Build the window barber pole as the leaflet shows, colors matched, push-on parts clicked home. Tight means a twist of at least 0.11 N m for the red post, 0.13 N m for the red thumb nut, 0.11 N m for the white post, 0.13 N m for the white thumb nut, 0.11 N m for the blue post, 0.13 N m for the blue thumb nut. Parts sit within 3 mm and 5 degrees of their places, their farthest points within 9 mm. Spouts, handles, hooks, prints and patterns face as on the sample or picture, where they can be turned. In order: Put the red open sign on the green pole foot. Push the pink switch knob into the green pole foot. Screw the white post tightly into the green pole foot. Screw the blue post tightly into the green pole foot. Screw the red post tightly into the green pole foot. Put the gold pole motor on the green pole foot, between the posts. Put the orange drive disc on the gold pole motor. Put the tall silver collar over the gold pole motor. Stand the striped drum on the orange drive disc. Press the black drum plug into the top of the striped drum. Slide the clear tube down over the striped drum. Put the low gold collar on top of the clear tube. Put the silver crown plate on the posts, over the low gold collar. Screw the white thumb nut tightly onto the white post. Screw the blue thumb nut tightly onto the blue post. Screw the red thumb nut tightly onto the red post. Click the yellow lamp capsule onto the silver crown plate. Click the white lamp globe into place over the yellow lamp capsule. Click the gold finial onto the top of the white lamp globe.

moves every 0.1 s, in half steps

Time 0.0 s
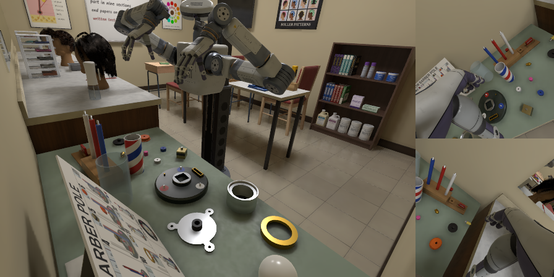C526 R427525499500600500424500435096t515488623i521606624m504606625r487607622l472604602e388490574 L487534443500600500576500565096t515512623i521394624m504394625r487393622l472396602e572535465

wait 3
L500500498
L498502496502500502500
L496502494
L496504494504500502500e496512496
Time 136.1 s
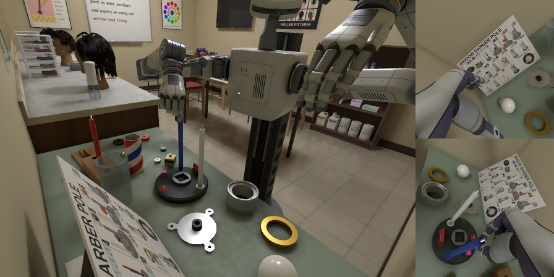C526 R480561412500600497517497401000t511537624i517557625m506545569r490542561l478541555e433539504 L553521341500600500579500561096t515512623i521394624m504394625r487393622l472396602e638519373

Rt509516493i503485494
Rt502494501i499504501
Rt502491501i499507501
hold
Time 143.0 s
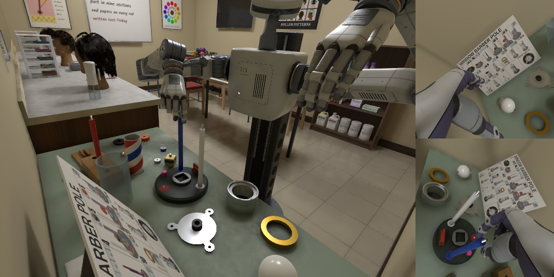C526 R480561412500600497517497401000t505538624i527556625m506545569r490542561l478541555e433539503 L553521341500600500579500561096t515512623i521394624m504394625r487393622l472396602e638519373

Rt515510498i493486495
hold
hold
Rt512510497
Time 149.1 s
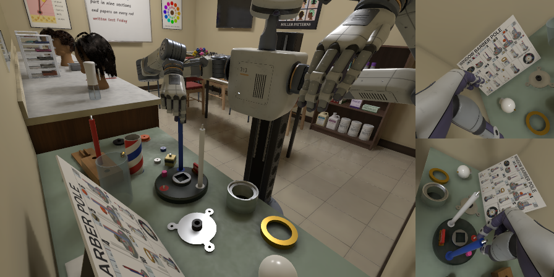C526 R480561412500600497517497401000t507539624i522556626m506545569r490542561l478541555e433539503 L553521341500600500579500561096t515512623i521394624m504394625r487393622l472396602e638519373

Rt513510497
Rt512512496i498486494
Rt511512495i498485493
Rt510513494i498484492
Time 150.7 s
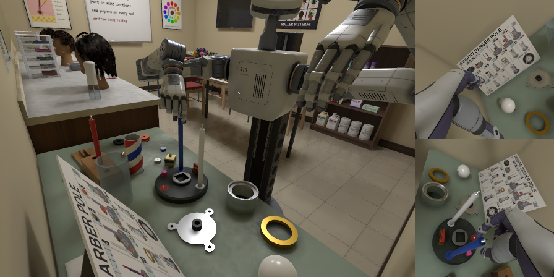C526 R480561412500600497517497401000t504536624i528556626m506545569r490542561l478541555e433539503 L553521341500600500579500561096t515512623i521394624m504394625r487393622l472396602e638519373

Rt513516497i492482494
Rt514508498i494486495
Rt513508498i495487495
Rt513509497i496487494
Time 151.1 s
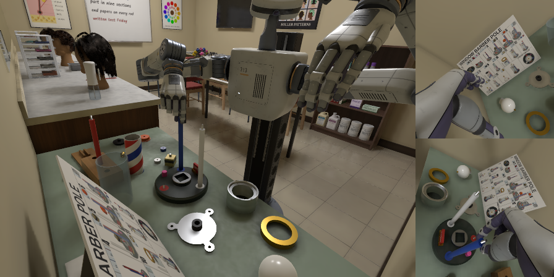C526 R480561411500600497517497401000t508540624i524555626m506545569r490542561l478541555e433539503 L553521341500600500579500561096t515512623i521394624m504394625r487393622l472396602e638519373

Rt512510496i496486493
Rt512511496
Rt511511495i498485493
Rt510512495
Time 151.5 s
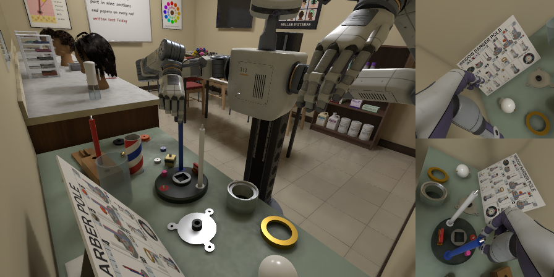C526 R479561411500600497516497401000t511542623i520555625m506545569r490542561l478541555e433539503 L553521341500600500579500561096t515512623i521394624m504394625r487393622l472396602e638519373

Ri499485493
hold
R510498504t504490502i498505501
Rt504487502i499508501
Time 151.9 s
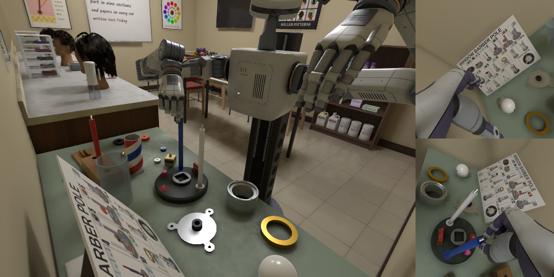C526 R479561412500600497516497401000t512543622i517553624m506545569r490542561l478541555e433539504 L553521341500600500579500561096t515512623i521394624m504394625r487393622l472396602e638519373

Rt504487502i499509501
Rt501492501i502506500
Rt494499500i507501500
Rt489504500i511497500
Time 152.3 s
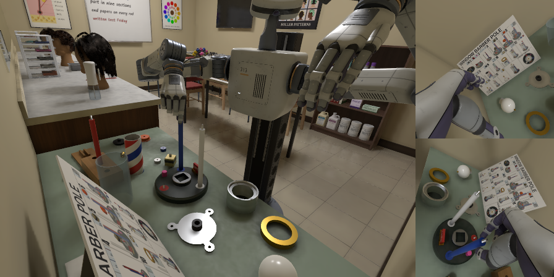C526 R480561412500600497517497401009t513530624i519562625m506545569r490542561l478541555e433539503 L553521341500600500579500561096t515512623i521394624m504394625r487393622l472396602e638519373

Rt489506500i510494500
Rt496508500i504493500
Rt505511499i496489497
Rt512515498i492484495
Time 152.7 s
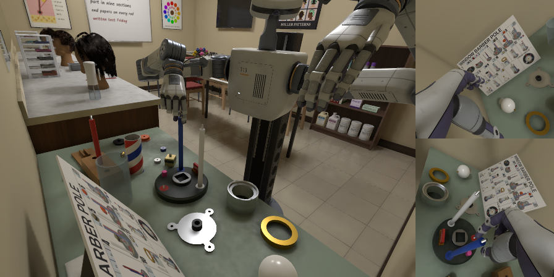C526 R480561412500600497517497401000t505538624i527555625m506545569r490542561l478541555e433539503 L553521341500600500579500561096t515512623i521394624m504394625r487393622l472396602e638519373

Rt515510498i494486495
Ri496487495
Ri497488495
Rt513510497i496486494
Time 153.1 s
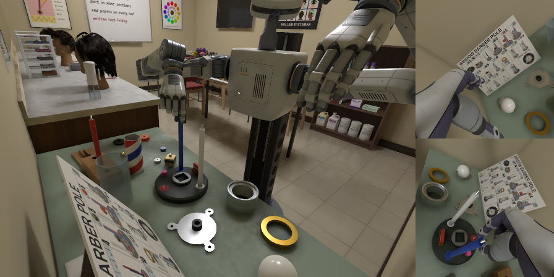C526 R480561412500600497517497401000t509539624i524555626m506545569r490542561l478541555e433539503 L553521341500600500579500561096t515512623i521394624m504394625r487393622l472396602e638519373

Ri496485493
Rt511512496i496485493
Rt511512495i496484493
Rt511513495
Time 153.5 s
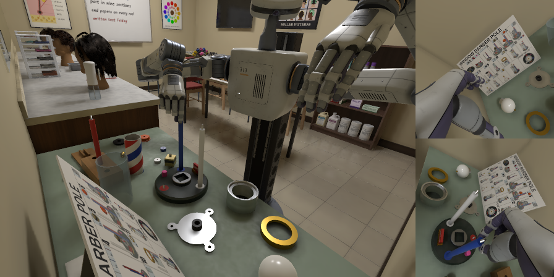C526 R480561411500600497516497401000t510540624i521555626m506545569r490542561l478541555e433539503 L553521341500600500579500561096t515512623i521394624m504394625r487393622l472396602e638519373

Ri499485493
Rt501492501i498503500
Rt500489502i499506501
Rt500487502i501508501
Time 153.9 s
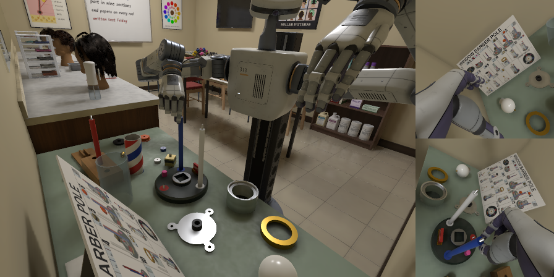C526 R479561412500600497516497401000t511538623i517557625m506545569r490542561l478541555e433539504 L553521341500600500579500561096t515512623i521394624m504394625r487393622l472396602e638519373

Rt500492501i502505500
Rt496498500i505501500
Rt493502500i508498500
Rt492505500i508495500
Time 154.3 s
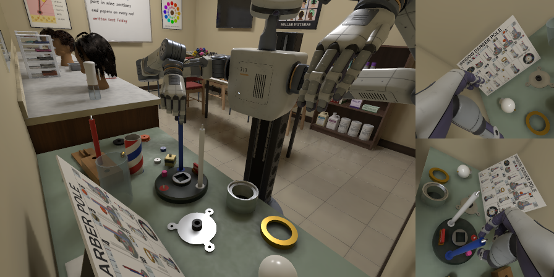C526 R480561412500600497517497401007t508531624i523561626m506545569r490542561l478541555e433539503 L553521341500600500579500561096t515512623i521394624m504394625r487393622l472396602e638519373

Rt495506500i504494499
Rt503509499i499491498
Rt511514498i494486496
Rt514516497i493482494
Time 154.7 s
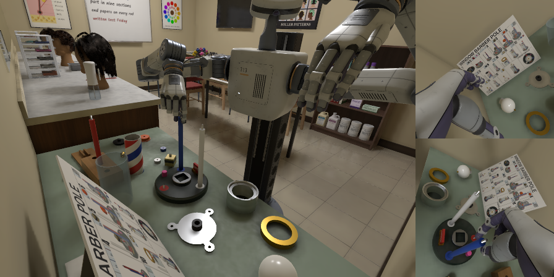C526 R480561412500600497517497401000t505538624i527555625m506545569r490542561l478541555e433539503 L553521341500600500579500561096t515512623i521394624m504394625r487393622l472396602e638519373

Rt513508499i494487495
hold
Rt512507498i493487494
Ri496487494
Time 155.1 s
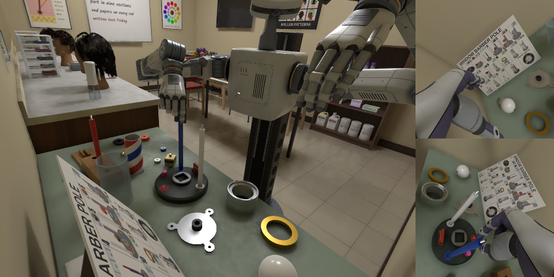C526 R480561411500600497516497401000t509540624i523555626m506545569r490542561l478541555e433539503 L553521341500600500579500561096t515512623i521394624m504394625r487393622l472396602e638519373

Rt511508497
Rt510509497i498488495
Rt510509497i497487494
Rt510509497
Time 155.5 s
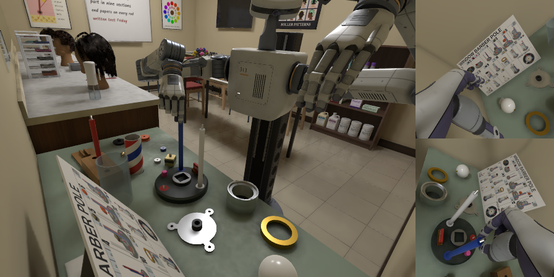C526 R479561411500600497516497401000t511541624i522555626m506545569r490542561l478541555e433539503 L553521341500600500579500561096t515512623i521394624m504394625r487393622l472396602e638519373

hold
Rt498493501i502502500
Rt495490501i503505500
Ri504505500
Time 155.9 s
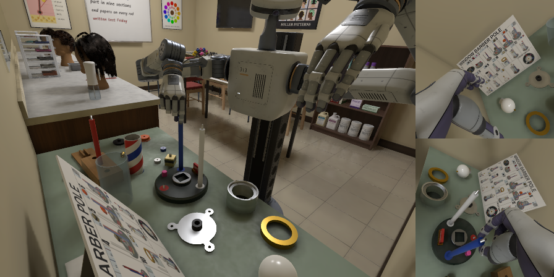C526 R480561412500600497516497401000t509537624i522558625m506545569r490542561l478541555e433539503 L553521341500600500579500561096t515512623i521394624m504394625r487393622l472396602e638519373

Rt496495500i503502500
Rt496500500i504499500
Rt496503500i504497500
Rt496503500i503496500
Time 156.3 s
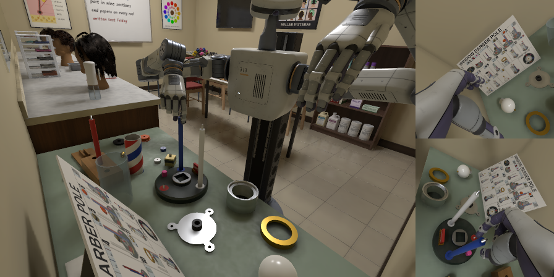C526 R480561412500600497517497401003t503534624i528558625m506545569r490542561l478541555e433539503 L553521341500600500579500561096t515512623i521394624m504394625r487393622l472396602e638519373

Rt502506500i499494499
Rt509511499i495488497
Rt514516497i492483494
Rt514509498i493486495
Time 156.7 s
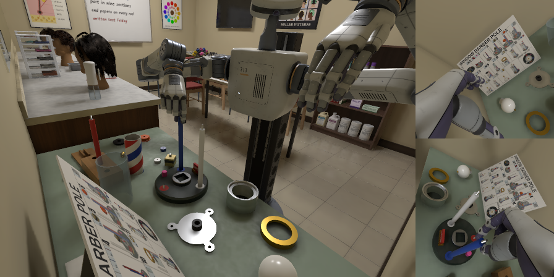C526 R480561412500600497517497401000t507540624i525555626m506545569r490542561l478541555e433539503 L553521341500600500579500561096t515512623i521394624m504394625r487393622l472396602e638519373

Ri495487495
Ri497488495
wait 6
Rt507513496i496484493
Rt502506498i498490496
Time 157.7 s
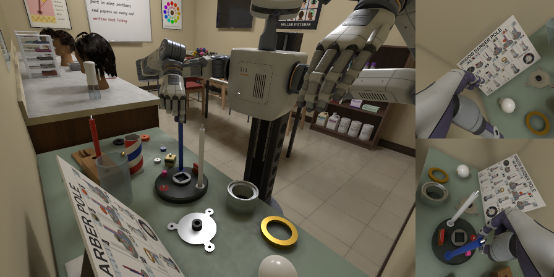C526 R480561412500600497517497401000t509540624i523556626m506545569r490542561l478541555e433539503 L553521341500600500579500561096t515512623i521394624m504394625r487393622l472396602e638519373

Rt495498500i502499499
Rt494494500i504502499
Rt497492501i501503500
Rt503492501i496504500
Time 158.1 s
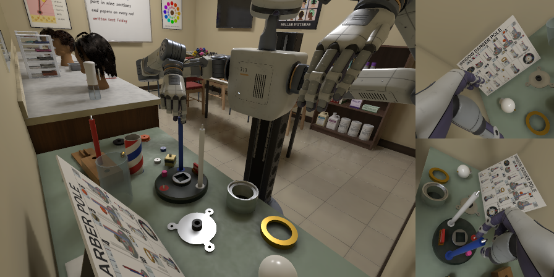C526 R480561412500600497517497401001t504535624i527558625m506545569r490542561l478541555e433539503 L553521341500600500579500561096t515512623i521394624m504394625r487393622l472396602e638519373

Rt509494500i492505500
Rt510496500i491504500
Rt498501500i501500500m500500501
Rt500501500i499501500m500499504r500499503l501499503
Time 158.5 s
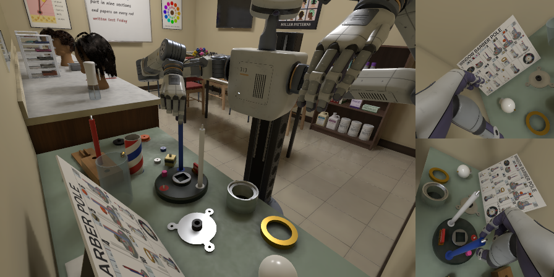C526 R480561412500600497517497401008t510530625i520562626m506545570r490542562l478541556e433539503 L553521341500600500579500561096t515512623i521394624m504394625r487393622l472396602e638519373

Rt503500500i497501500m500499505r500498504
Rt506504500i495498500r500498504l501499504
Rt504507500i498495500r500499502
Ri499494500
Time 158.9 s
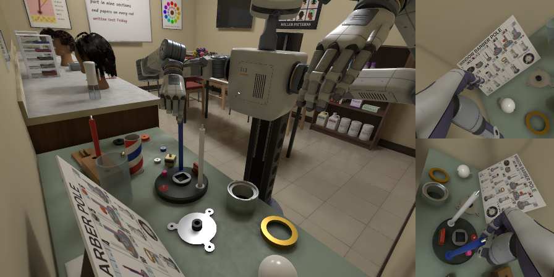C526 R480561412500600497517497401004t514533625i516559626m506544574r490540566l479539560e433539503 L553521341500600500579500561096t515512623i521394624m504394625r487393622l472396602e638519373

Rt501501500i500494500
Rt501505499i500497499
Rt502512496i502491496m500500499r500500499l500500498
Rt502519494i502486494m500500497r500500497
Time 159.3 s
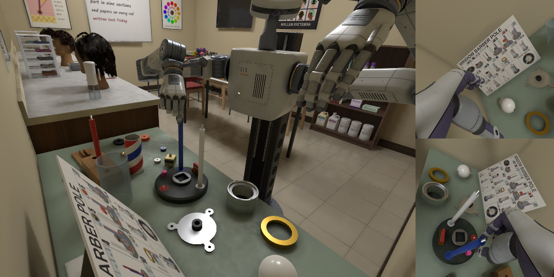C526 R480561412500600497517497401002t514534625i516557625m506544574r490540565l479539559e433539503 L553521341500600500579500561096t515512623i521394624m504394625r487393622l472396602e638519373

Rt503521492i503483493l501500497
Rm500500497r500500497
Rm500500497r500500497l501500497
Rm500500497r500500497
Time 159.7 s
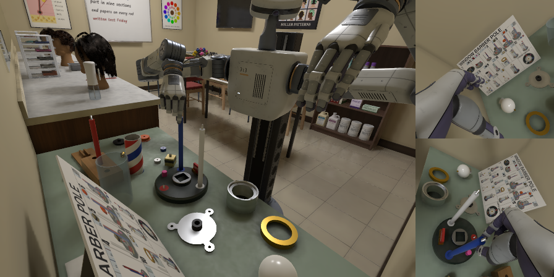C526 R480561412500600497517497401000t514535624i516557625m506544570r490540562l479539556e433539504 L553521341500600500579500561096t515512623i521394624m504394625r487393622l472396602e638519373

Rt502519494m500500497r500500497l500500498
Rm500500497r500500497l500500498
hold
Rt503519493m500500497r500501498l500501498
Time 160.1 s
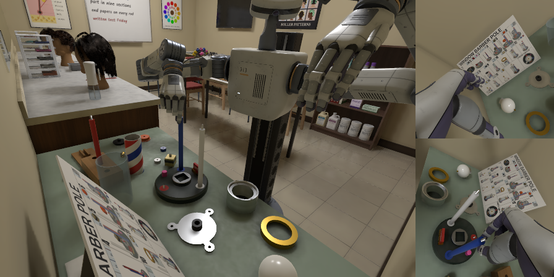C526 R480561412500600497516497401000t511538624i516556625m506544566r491540559l479540553e433539504 L553521341500600500579500561096t515512623i521394624m504394625r487393622l472396602e638519373

hold
Rt506514495m500500497l500501498
Rm500501498r499501499
Rl500501499
Rr499501499
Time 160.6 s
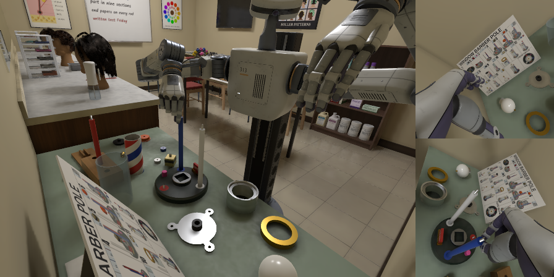C526 R479561411500600497516497401000t511544622i517553624m506545563r490542556l478541551e433539504 L553521341500600500579500561096t515512623i521394624m504394625r487393622l472396602e638519373

Rr500501499
Rr500502499
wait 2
Rt506509497i502488495
R506498502t506508497
R504498502i502489496
Rt506507498i502490496
R504500502
R502500500
hold
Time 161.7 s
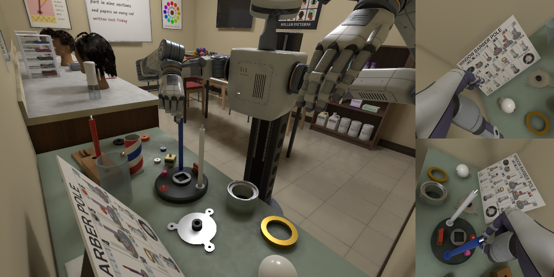C526 R479561411500600497516497401000t511544622i517553624m506545563r490543556l478542551e433539504 L553521341500600500579500561096t515512623i521394624m504394625r487393622l472396602e638519373

hold
hold
Rt504499502i499505501m500498511r500497510l501498509
R502498502
Rt504498502i499503501
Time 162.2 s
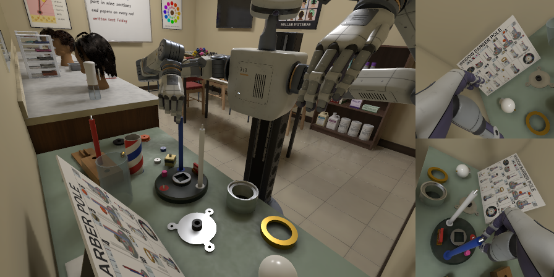C526 R479561411500600497517497401000t511543623i516556625m506543572r490540564l479539558e433539504 L553521341500600500579500561096t515512623i521394624m504394625r487393622l472396602e638519373

Rt504502499i500495499m500500502r500500502l500500501
R502502500t504507497i501489497m500500497r500500497l500500497
R500500500t504511496i502487496
Rm500500497r500500497
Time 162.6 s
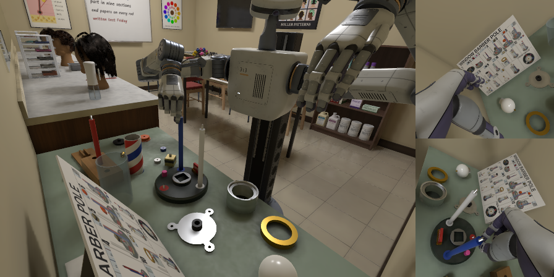C526 R479561411500600497517497401000t512543623i517553625m506543571r490540563l479539557e433539504 L553521341500600500579500561096t515512623i521394624m504394625r487393622l472396602e638519373

Rm500500497r500500497l501501498
Ri502490496m500500497l501501498
Rm500500497r500500497l501501498
Rm500500497r500501497l500500498
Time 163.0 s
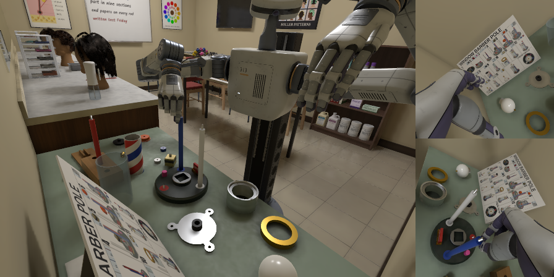C526 R479561411500600497517497401000t512543623i517553625m507543568r490540560l479540555e433539504 L553521341500600500579500561096t515512623i521394624m504394625r487393622l472396602e638519373

Rm500500497l500500498
Rm500500497r500501498l500500498
Rr500501498l500501498
Rm500501498
Rr500501499
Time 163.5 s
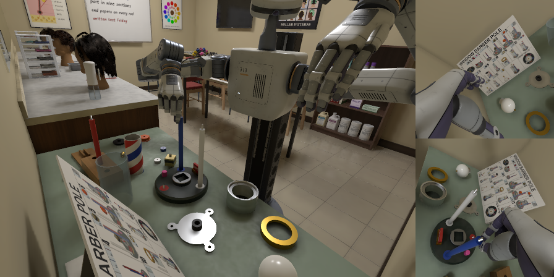C526 R479561411500600497517497401000t512543623i517553625m507543564r490541557l479541552e433539504 L553521341500600500579500561096t515512623i521394624m504394625r487393622l472396602e638519373

Rm500501499r499501499l500501499
Rm500501499
R500500500r499501499
hold
Rr500501500
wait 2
R500498500500506500500
R500498500500518500500
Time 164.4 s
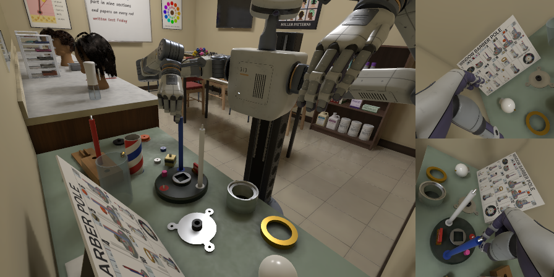C526 R478561411500600497514497401000t512544623i517553625m507545563r490543556l478542551e433539504 L553521341500600500579500561096t515512623i521394624m504394625r487393622l472396602e638519373

R502500500500528500500
R502500500500532500500
R502500500500534498500
R500500500500534498500
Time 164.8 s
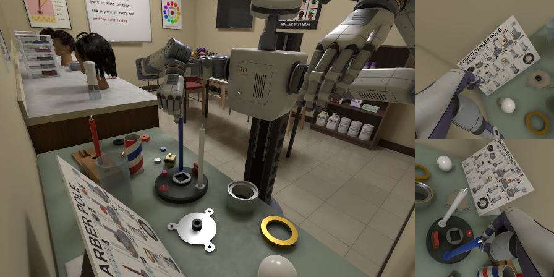C526 R478561411500600497491497400000t512543623i517552625m507545563r490543556l478542551e433538502 L553521341500600500579500561096t515512623i521394624m504394625r487393622l472396602e638519373

R500500500500532500500
R502498498500532500500
R502498498500534500500i501490496
R500500500500534500500
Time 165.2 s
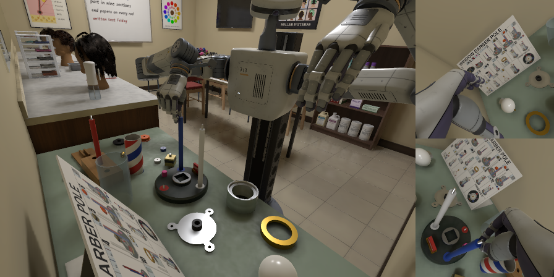C526 R478561411500600497472497404000t511543623i517552625m507545563r490543556l478542551e434537498 L553521341500600500579500561096t515512623i521394624m504394625r487393622l472396602e638519373

R502500500500534500500
R502498500500532500500
R502500498500534498500
R502500500500534498500
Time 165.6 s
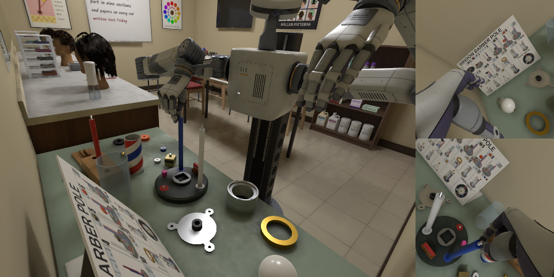C526 R478561412501600497447498415000t511544623i517552624m507545563r490543556l478542551e435536494 L553521341500600500579500561096t515512623i521394624m504394625r487393622l472396602e638519373

R502500500500534500500
R502498498500528500500
R502498498500522500500
R500500500500514500500
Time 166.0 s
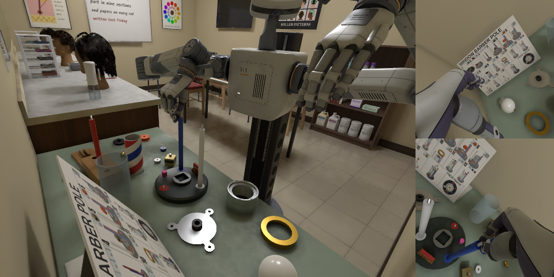C526 R478561412500600497433498426000t510544623i517552624m507545562r490543556l478542551e437535490 L553521341500600500579500561096t515512623i521394624m504394625r487393622l472396602e638519373

R500500500500512500500
R502500498502512500500
R500500498502512500500
R500500500500510500500
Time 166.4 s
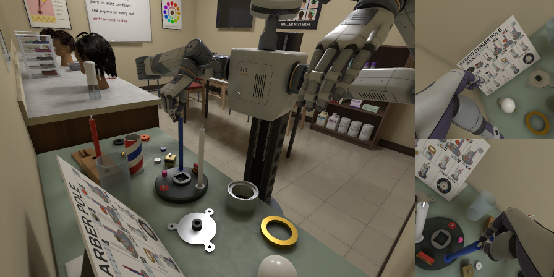C526 R477561412500600497427498431000t511544623i517552624m507545562r490543556l478542551e438535488 L553521341500600500579500561096t515512623i521394624m504394625r487393622l472396602e638519373

R500500500500510500500
R502500500500510500500
R502500498500510500500
hold
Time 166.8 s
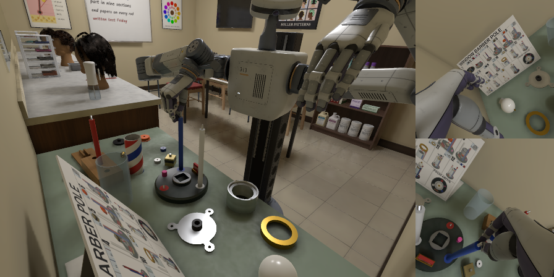C526 R477561412500600496423498437000t511544623i517552624m507545562r490543556l478542551e438535486 L553521341500600500579500561096t515512623i521394624m504394625r487393622l472396602e638519373

hold
hold
R502500498500512500500
R502500500500528500500
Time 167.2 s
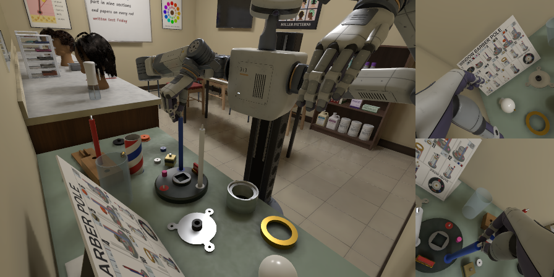C526 R477561413500600496419498441000t511544623i517552624m507545562r490543556l478542551e439535485 L553520341500600500579500561096t515512623i521394624m504394625r487393622l472396602e638519373

R504500500502538498500
R504500500502540498500
R504500500500540498500
R504498500500540500500
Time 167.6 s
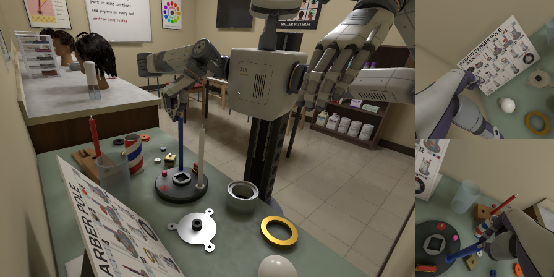C526 R477561413500600496406499465000t510545623i517552625m507545562r490543556l478542551e442530480 L553521341500600500579500561096t515512623i521394624m504394625r487393622l472396602e638519373

R506500498500546500500
R508500498500554498500
R508500498500560498500
R502500498500498500500
